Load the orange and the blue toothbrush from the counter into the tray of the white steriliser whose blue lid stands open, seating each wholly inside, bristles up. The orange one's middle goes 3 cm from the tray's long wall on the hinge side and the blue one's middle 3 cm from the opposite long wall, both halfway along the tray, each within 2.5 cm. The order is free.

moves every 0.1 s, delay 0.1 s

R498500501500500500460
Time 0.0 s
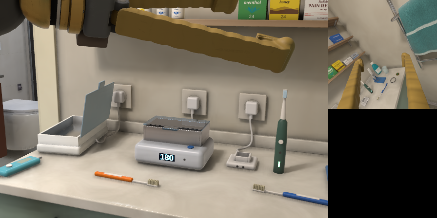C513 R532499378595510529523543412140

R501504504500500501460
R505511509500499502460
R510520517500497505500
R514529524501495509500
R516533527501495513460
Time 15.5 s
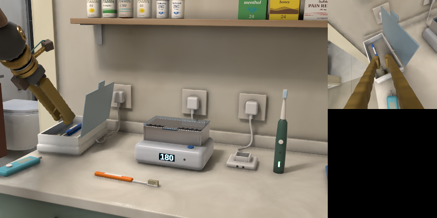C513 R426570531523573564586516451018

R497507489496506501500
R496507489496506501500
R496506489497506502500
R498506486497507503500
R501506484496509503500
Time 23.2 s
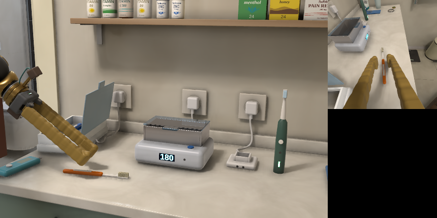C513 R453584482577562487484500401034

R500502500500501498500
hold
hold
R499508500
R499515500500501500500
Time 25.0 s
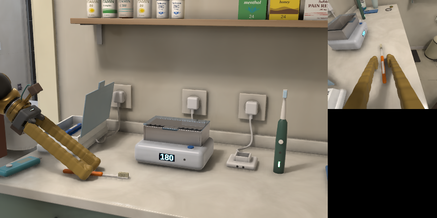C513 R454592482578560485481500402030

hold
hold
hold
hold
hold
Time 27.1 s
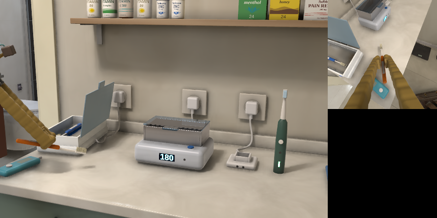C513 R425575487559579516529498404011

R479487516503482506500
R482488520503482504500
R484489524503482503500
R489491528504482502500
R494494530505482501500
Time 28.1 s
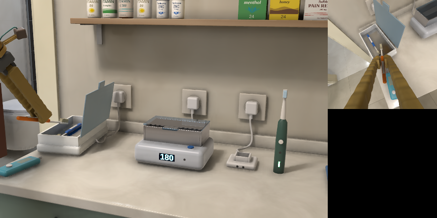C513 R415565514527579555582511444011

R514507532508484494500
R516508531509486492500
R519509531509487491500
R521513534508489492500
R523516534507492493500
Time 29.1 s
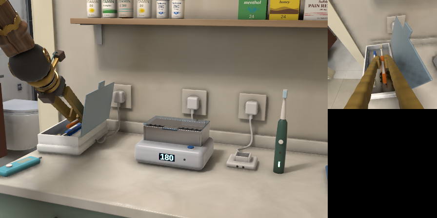C513 R433574545516561578598500480011

hold
R499508500
R499515500
R499519500
R499520499
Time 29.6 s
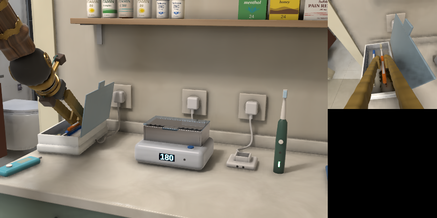C513 R434577545516561578598500479011

R498517500
R498512500
R498506501
hold
hold
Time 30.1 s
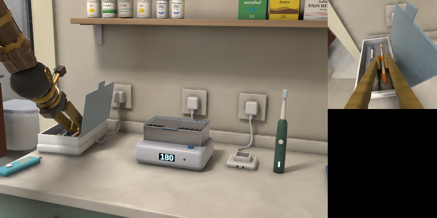C513 R434584545516561578598500479011

R499501500
R499501500501500499510
R499501500501500499507
R498501500500500500500
hold
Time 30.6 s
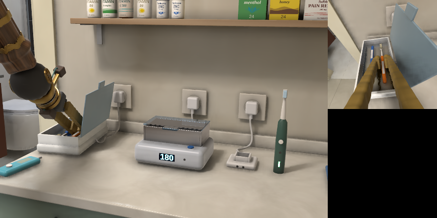C513 R434584545517560578598500479012

hold
hold
hold
hold
R499492501
R498482499
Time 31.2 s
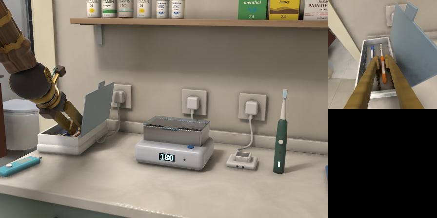C513 R434584545516560578598500479018

R495473493
R491468486
R485472474
R480481463
R477489458
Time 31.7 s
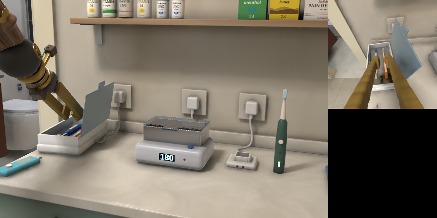C513 R429569536517560578598500479018

R476493457
R476496456
R476498456
R476499458
R478500461
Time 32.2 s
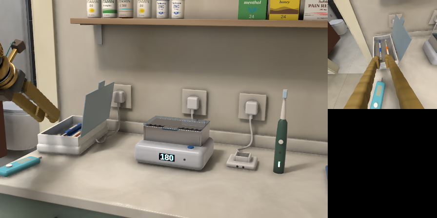C513 R417565511517560578598500479018

R482500470
R487500480
R493502490
hold
R498501501
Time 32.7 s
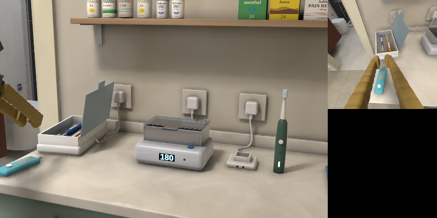C513 R411564498517560578598500479018

hold
hold
hold
hold
hold
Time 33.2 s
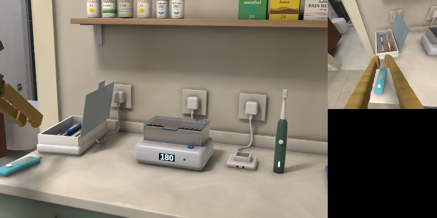C513 R411564499516560578598500479018

hold
hold
hold
hold
hold
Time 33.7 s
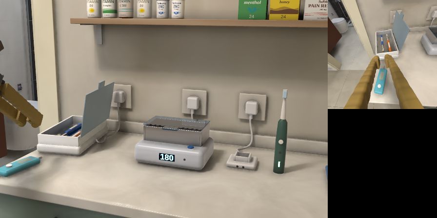C513 R411564499516560578598500479018

done
